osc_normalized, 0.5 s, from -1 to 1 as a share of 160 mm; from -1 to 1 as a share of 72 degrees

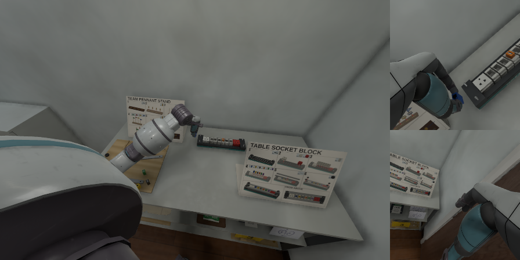R 151 -498 588, 0 0 -100, 100 0 0, 119, tips 21 -14 152, 30 130 154, 6 130 154. L 617 385 122, -1 -1 -100, -97 -24 1, 3, tips 21 -42 153, 24 -76 154, 9 -56 78. Base. Head 34 44. Camera 123 46 731, 59 40 -70, 56 -83 0

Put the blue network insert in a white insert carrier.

[0.000, 0.000, 0.000, 0.000, 0.000, 0.000, -1.00, 0.000, 0.000, 0.000, 0.000, 0.000, 0.000, 0.000, 0.000, 0.000, 0.396, -0.478, -0.078, 0.003, -0.001, 0.146, 1.00, 0.000, 0.000, 0.000, 0.000, 0.000, 0.000, 0.000, 0.000, 0.000, 0.000, 0.000, 0.000, 0.000, 0.000]
